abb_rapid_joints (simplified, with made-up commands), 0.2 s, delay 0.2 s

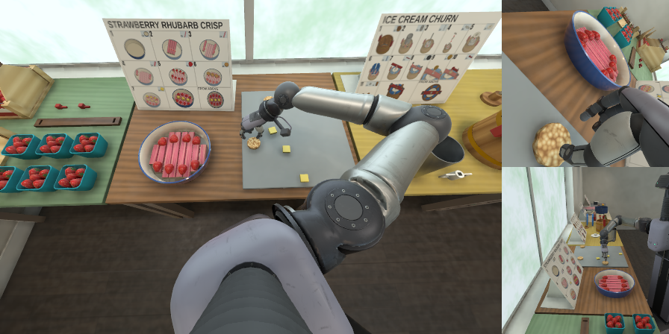R joints 79 81 89 120 -76 -48 -36, 406 -176 63, 0 1 -100, 41 91 1, 24, tips 12 14 104, 12 64 105, 6 37 62, -8 34 55. Torso joints 712. Base. Head -26 67. Camera 102 -28 580, 35 -17 -92, -44 -90 0
MoveAbsJ [79.2,81.3,88.6,120.3,-76.2,-48.2,-35.6], v10, fine, tool0;
g_MoveTo 23.6;
Set_thumb [12.5,14.2,104.3];
Set_index [12.1,64.1,105.5];
Set_middle [5.6,36.9,62.0];
Set_ring [-8.4,33.7,55.2];
Set_torso [711.7];
Set_base [0.0,0.0,0.0];
Set_head [-26.0,67.0];

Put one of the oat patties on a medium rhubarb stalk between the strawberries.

MoveAbsJ [78.3,82.8,87.6,120.1,-75.7,-47.1,-38.4], v30, fine, tool0;
g_MoveTo 23.3;
Set_thumb [12.2,13.7,104.2];
Set_index [12.0,63.8,105.4];
Set_middle [5.6,36.9,62.2];
Set_ring [-8.4,33.6,55.0];
Set_base [-0.1,-0.1,0.0];
Set_head [-26.0,66.8];
